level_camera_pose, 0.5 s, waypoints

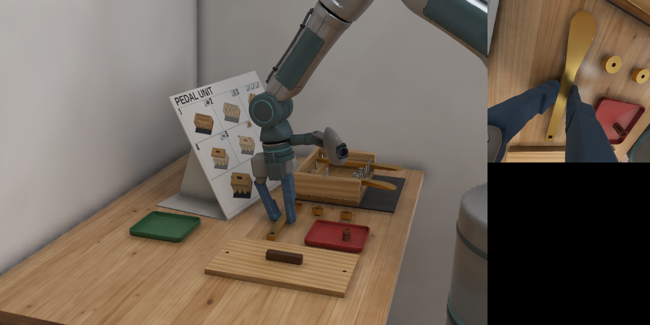R 108 549 1364, 18 98 -6, 93 -19 -31, 17. Base. Camera 561, 1 30 95, 100 -2 0
R527637591518598494593481469017 B500500500

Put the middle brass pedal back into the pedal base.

R530613594515598488577481439009
